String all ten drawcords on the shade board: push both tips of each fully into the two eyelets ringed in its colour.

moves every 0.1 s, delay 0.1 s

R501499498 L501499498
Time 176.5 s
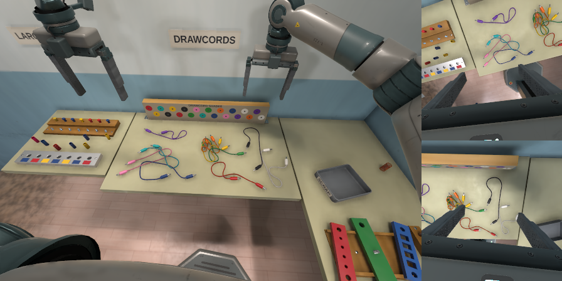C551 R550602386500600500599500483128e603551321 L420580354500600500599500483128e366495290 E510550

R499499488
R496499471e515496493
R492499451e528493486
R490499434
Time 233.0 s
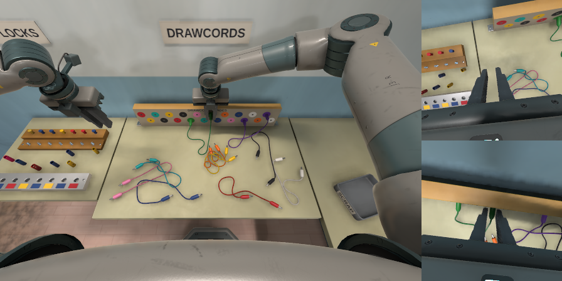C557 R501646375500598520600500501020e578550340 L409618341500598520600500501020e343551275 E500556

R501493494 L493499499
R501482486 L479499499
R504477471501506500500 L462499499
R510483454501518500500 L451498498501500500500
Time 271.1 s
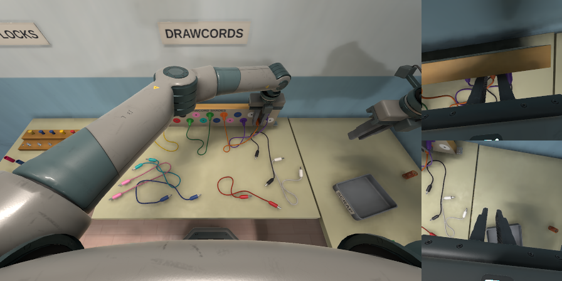C557 R621619330500598521600500500020e667550245 L554656375500599511600499500017e478573332 E500556

hold
L499493495
L498480489
L498470483501494500500
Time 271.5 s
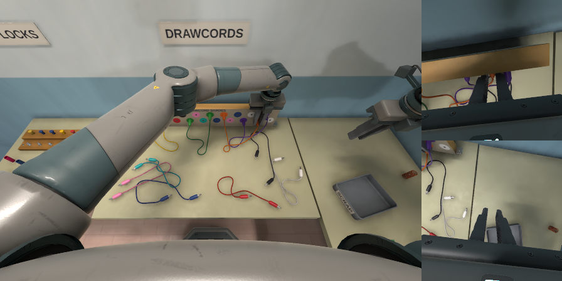C557 R621619330500598521600500500020e666550245 L554655374500599510600500501017e477572332 E500556

L498469479501484500500
L499475478501472500500
L499481479501461501500
L499487480501455501509
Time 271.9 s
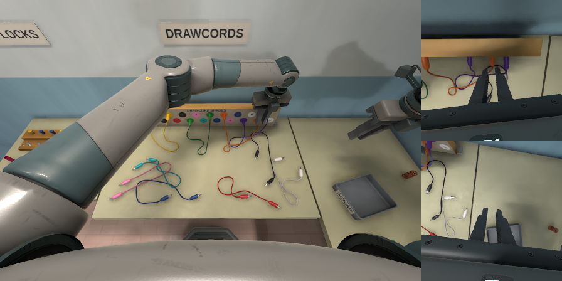C557 R621619330500598521600500500020e667550245 L554646368497599512597500526017e475567334 E500556

L498491479501452501500
L497494479501451501500
L496497478501451501500
L496500477501451501500
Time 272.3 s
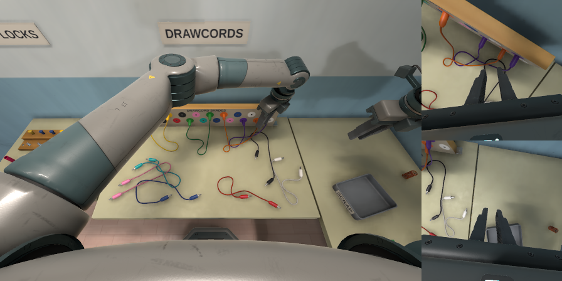C557 R621619330500598521600500500020e667550245 L554644361490599509569500573026e478566333 E500556

L495502477501452502500e510513493
L496503478501452502500e509514493
L496504478501451502500e509513494
L496506479501451502500e506513494
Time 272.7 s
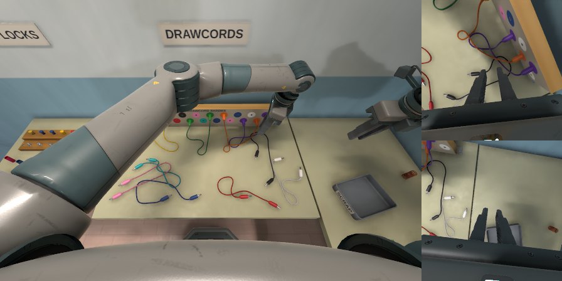C557 R621619330500598521600500500020e667550245 L553645354485599503520500598026e480570331 E500556

L495506479500451502500e504514495
R499498499 L495507480500451502500e501513496
L495509480500451502500e499517496
L496511481500451502500e496517497
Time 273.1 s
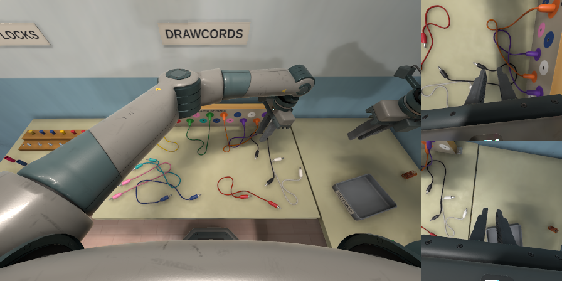C557 R621619330500598521600500500020e667550245 L551648348483598494465500594026e480575330 E500556

L497512482499452501500
L497514484499452501500
L497516486499452501500
L497520488499458501500
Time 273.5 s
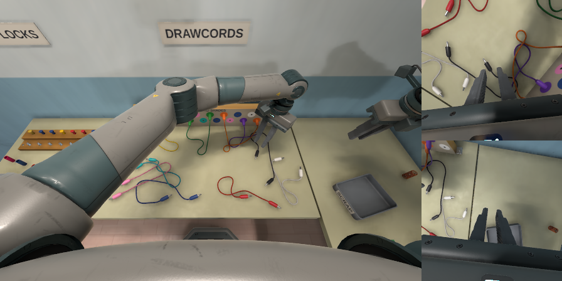C557 R621619330500598521600500500020e667550245 L551652343488598485421500562026e477581330 E500556

L497525490499469501500
L498523493499482500500
L498515496
L499506498
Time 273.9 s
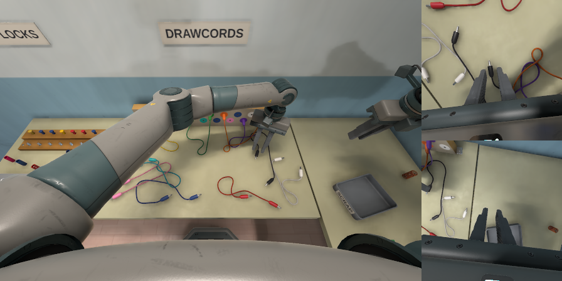C557 R621619330500598521600500500020e667550245 L550660340492598480407500537026e474587329 E500556

hold
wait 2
L500502499
L501506500
L501512500
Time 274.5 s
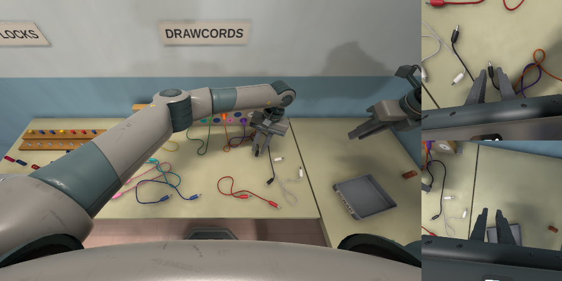C557 R621619330500598521600500500020e667550245 L551661340492598481407500537026e475587328 E500556

L501516499
L500514499
L499509499
hold
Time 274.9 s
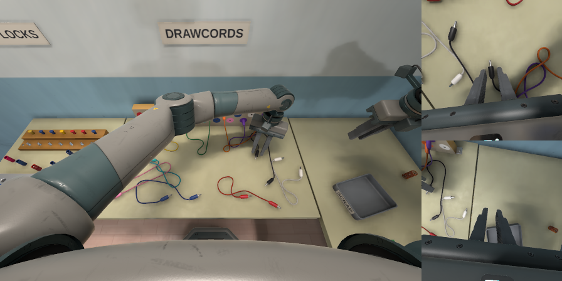C557 R621619330500598521600500500020e667550245 L551666341492598480407500537026e476589327 E500556

L499501499500500500474
hold
hold
hold
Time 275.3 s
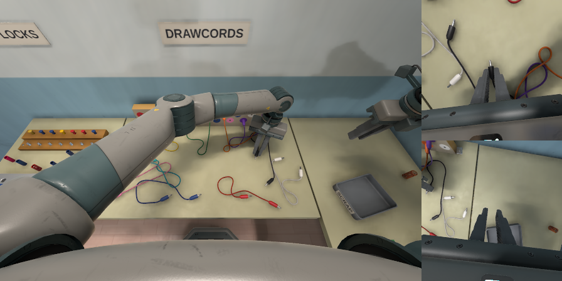C557 R621619330500598521600500500020e667550245 L551666341492598480407500537012e476590327 E500556

L499497499501501500500
L496484499501505499500
L492469500500512499500
L483457503500524500500
L474456505499536500500
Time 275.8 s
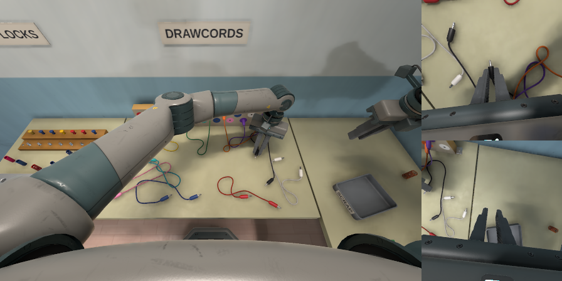C557 R621619330500598521600500500020e667550245 L550661341491598482410500544012e473585329 E500556

L463463507500544501500
L454472509499547501500
L449481510499548501500
L446487511499548501500e458487512
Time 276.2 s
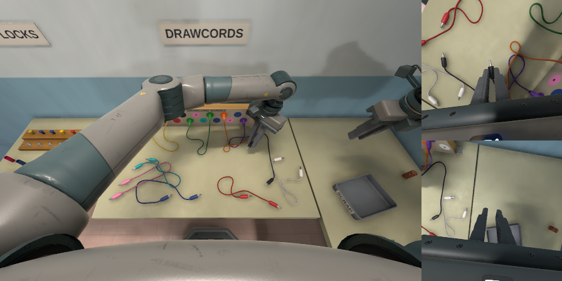C557 R621619330500598521600500500020e667550245 L538649344483598489441500581012e464577335 E500556

L445490511499548500500
L445492511500548500500
L445492511500548501500
L445493511500548501500
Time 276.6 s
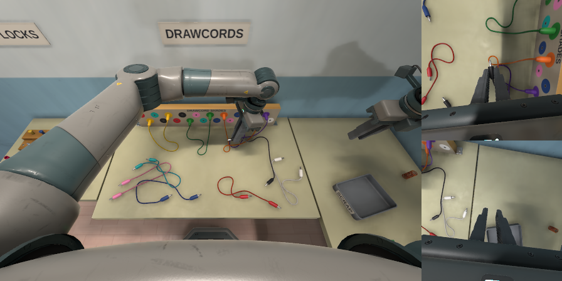C557 R621619330500598521600500500020e667550245 L521646347480598499492500600012e448573338 E500556

L445493512499548501500
L445493512499547501500
L445492512499547501500
L445492511500548500500
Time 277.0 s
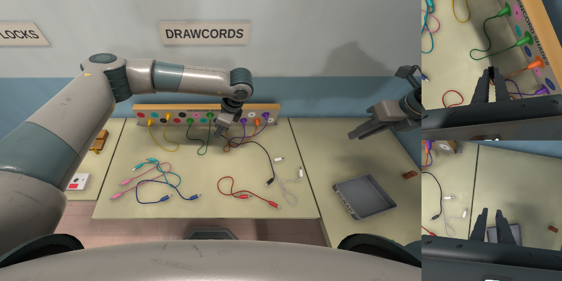C557 R621619330500598521600500500020e667550245 L503644352482598510545500589012e428567339 E500556

L446492511500548500500
L446493511500548500500
L446493511500548501500
L447495514500547501500
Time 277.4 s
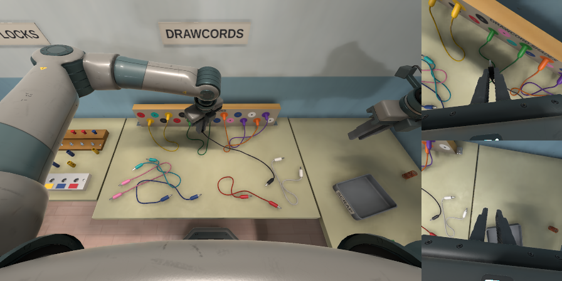C557 R621619330500598521600500500020e667550245 L486642356490598518585499552012e406561335 E500556

L452502521499543501500
L459509529499536500500
L472514532500524500500
L484516529
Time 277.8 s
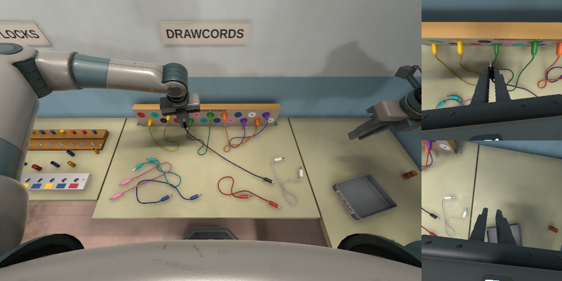C557 R621619330500598521600500500020e667550245 L471643363498598520600500508012e390559328 E500556

L493511519
hold
hold
hold
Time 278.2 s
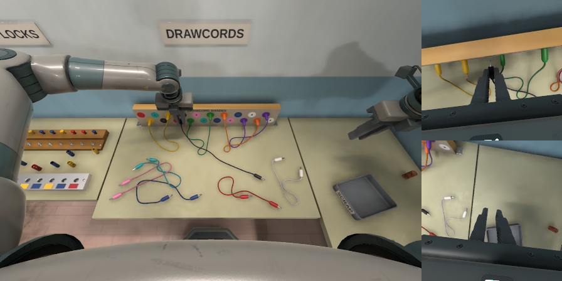C557 R621619330500598521600500500020e667550244 L468647369500598521600500501012e390560327 E500556

hold
hold
hold
L500500499500501500500
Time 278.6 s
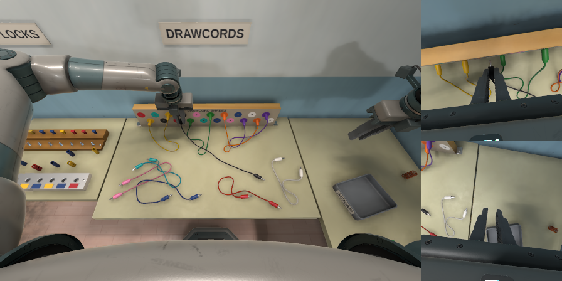C557 R621619330500598521600500500020e667550245 L468647370500598521600500501012e390560328 E500556

hold
L500500499
hold
hold
